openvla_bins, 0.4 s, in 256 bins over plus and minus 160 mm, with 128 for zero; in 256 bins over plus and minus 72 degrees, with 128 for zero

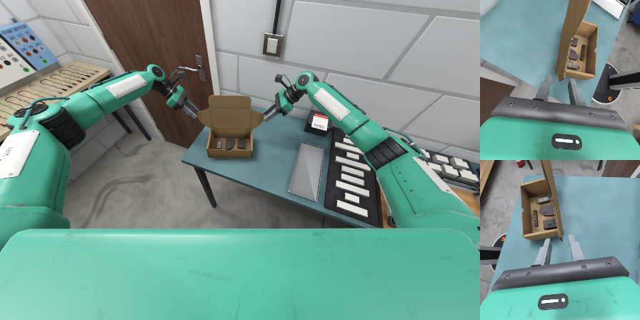R 124 -208 746, -65 42 64, 4 -81 58, 35. L -212 -222 756, 64 51 58, -3 77 -64, 35. Base. Head 0 56. Camera 671, 0 -56 -83

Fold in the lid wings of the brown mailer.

114 137 142 128 128 128 82 141 139 140 134 128 128 82 128 128 128 128 128
